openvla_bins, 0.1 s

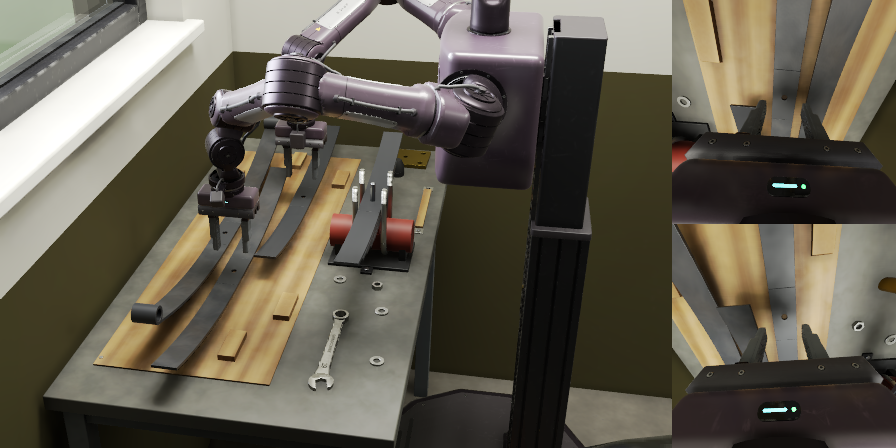R -78 -120 2117, 0 88 48, 98 9 -17, 50. L -207 40 1822, 1 88 47, -98 -8 17, 50. Base. Camera 988, -1 -88 -48

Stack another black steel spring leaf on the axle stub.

128 135 132 128 128 128 116 128 128 128 128 128 128 116 128 128 128
